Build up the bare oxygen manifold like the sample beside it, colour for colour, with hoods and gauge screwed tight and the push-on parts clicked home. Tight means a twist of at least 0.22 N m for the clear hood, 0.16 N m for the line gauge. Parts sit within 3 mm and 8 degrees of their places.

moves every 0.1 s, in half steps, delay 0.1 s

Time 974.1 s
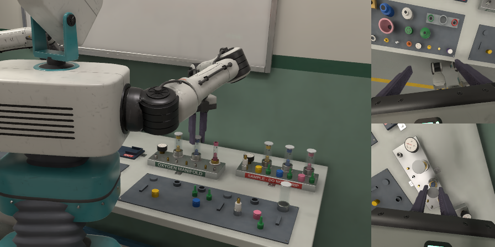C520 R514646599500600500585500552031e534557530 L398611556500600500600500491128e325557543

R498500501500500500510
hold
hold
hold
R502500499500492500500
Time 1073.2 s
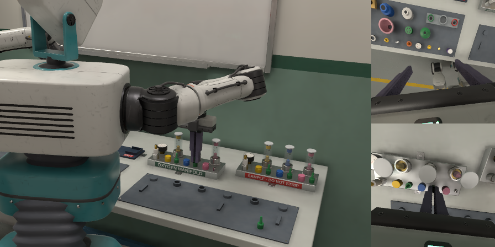C520 R513658585500600500592500462006e545568521 L398611556500600500600500491128e325557543

R500532500
R500538500
R500538500
hold
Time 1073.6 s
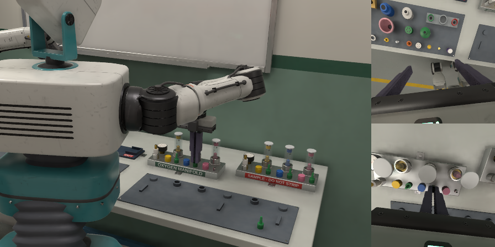C520 R513659585501600500592500462006e545569521 L398610555500600501600500491128e326557543

hold
R500524500
R500510500
R500502500
R500496500
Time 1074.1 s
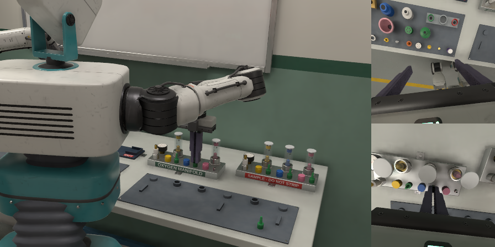C520 R513659585500600500592500462006e545569521 L398611556500600500600500491128e325557543

R500494500
hold
hold
R500494500500500500510
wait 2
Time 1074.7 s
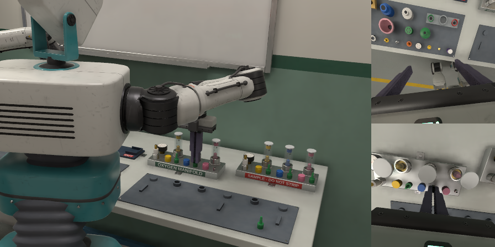C520 R513659585500600500592500462006e545569521 L398611556500600500600500491128e325557543

hold
hold
hold
hold
hold
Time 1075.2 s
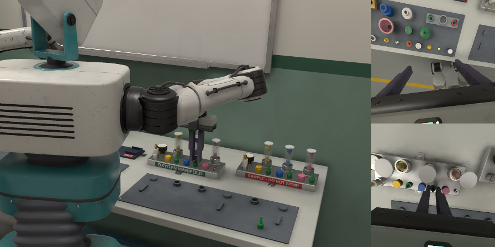C520 R513658585500600500592500462016e546568521 L398611556500600500600500491128e325557543

hold
R501474497
R503452492500502500513
R511452477500506500500
R522468458500506500500
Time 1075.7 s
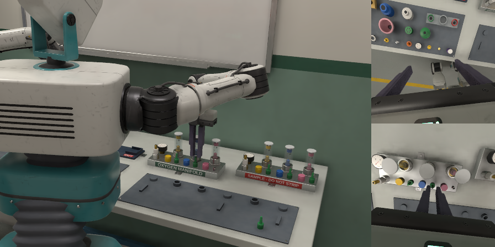C520 R513651583500600500592500461016e547566519 L398611556500600500600500491128e325557543

R537484435500508500500e542490437
R545496415498510501500e548496421
R548502407498510501500
R549504406500510500500
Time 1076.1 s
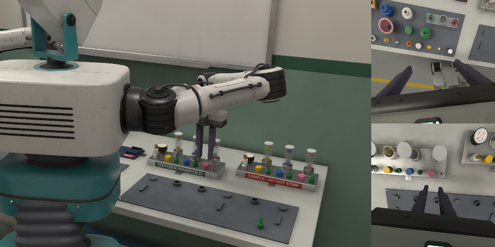C520 R521648568500600500589500455029e555564505 L398611556500600500600500491128e325557543

R549504406498510501500
R549504406498510501500
R549504406497510499500
R549504406497510499500
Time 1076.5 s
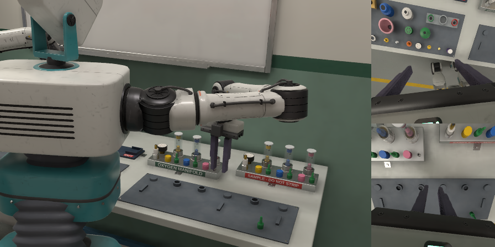C520 R532649547499600501585501448029e564569482 L398611556500600500600500491128e325557543

R550502408500510500500
R549502406500510500500
R549504404497510499500e477540391
R549504406497510499500e467540393
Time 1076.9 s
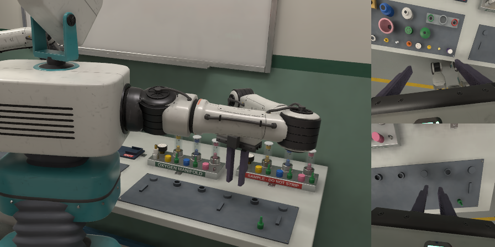C520 R544649526500600501581501441029e563577456 L398611556500600500600500491128e325557543

R550504408497510499500e459536400
R549504409497510499500e454528407
R540510420498510501500e455518422
R534518434498508501500e461508439
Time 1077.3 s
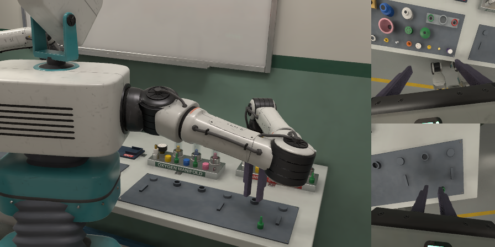C520 R554650506500600500576501435029e554585433 L398611556500600500600500491128e325557543

R522526460499506498500e475502463
R511528481e488504486
R504518494
hold
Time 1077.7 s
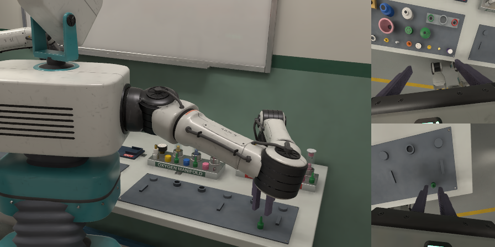C520 R558656498500600500574500433029e548587423 L398611556500600500600500491128e325557543

hold
hold
R500516500
R499532503
R499536503
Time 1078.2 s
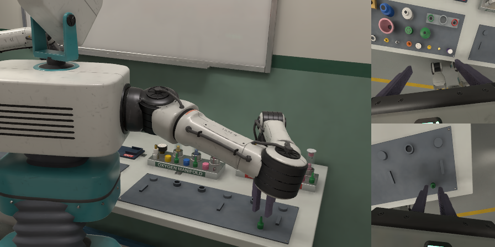C520 R558658498500600500574500433029e548586424 L398611556500600500600500491128e325557543

R500530500e499508503
R500520500e498508501
hold
R500502500
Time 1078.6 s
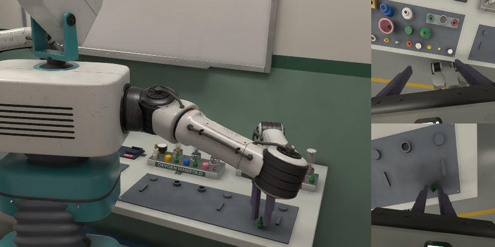C520 R558663498500600500574500433029e548587424 L398611556500600500600500491128e325557543

R500500500500500500471
hold
hold
hold
hold
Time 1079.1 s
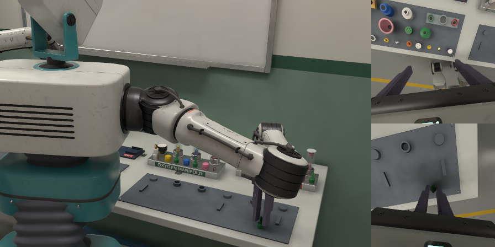C520 R558664498500600500574500433010e549587424 L398611556500600500600500491128e325557543

hold
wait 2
R497482508500498500500
R491466522500496500500
R483468546500494500500
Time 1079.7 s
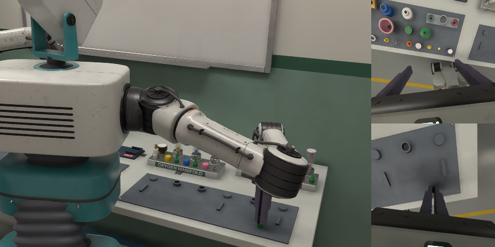C520 R558662499500600500574500433006e549587425 L398611556500600500600500491128e325557543

R477476570500492500500e542492566
R471482586500490500500e547488586
R468486592501488502500e545474596
R468488592501488502500e538468599
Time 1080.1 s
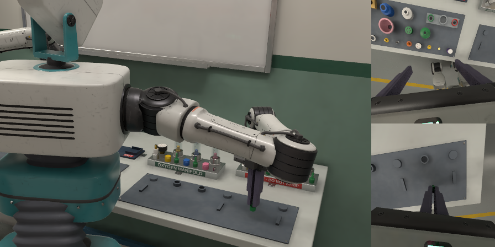C520 R553656513500600500578500438006e557584438 L398611556500600500600500491128e325557543

R465490591500488500500
R467488595502488499500
R468488592503490501500
R468488592503490501500
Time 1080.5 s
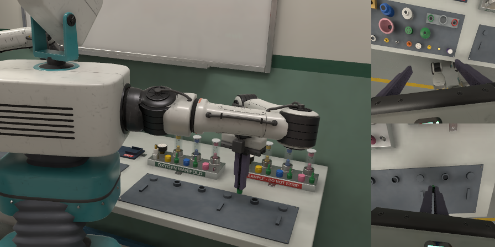C520 R546654533500600499584499445006e564576462 L398611556500600500600500491128e326557543

R467486595502488499500
R467486595500488500500e485464604
R468488592501488502500e476464599
R469488591503490501500e471472590
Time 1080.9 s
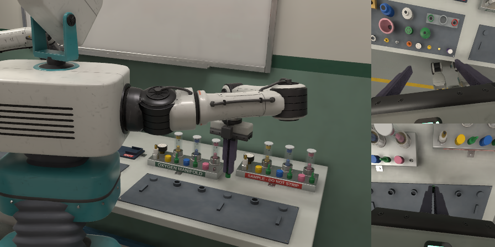C520 R538651554500600499588500453006e563568486 L398611556500600500600500491128e326557543

R469490587502490499500
R471502572502490499500
R480512555502492499500
R489522532
